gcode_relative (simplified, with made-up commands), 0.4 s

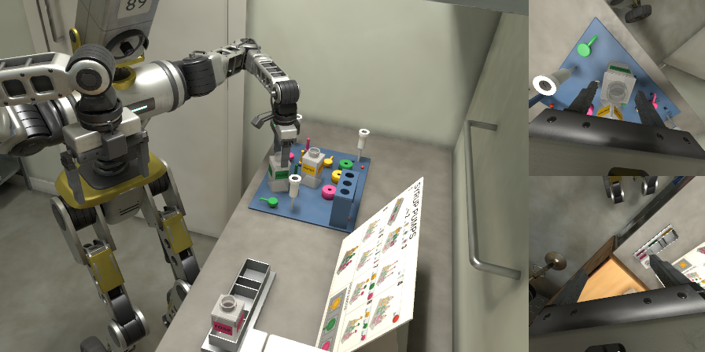R 364 -175 404, 0 0 -100, 0 100 0, 110. L 204 403 126, 0 0 -100, -88 47 0, 68. Base. Camera 1006 -431 920, -58 55 -60, 67 74 5

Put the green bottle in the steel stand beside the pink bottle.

T2 G91 G1 X-0.6 Y-0.1 Z-30.7
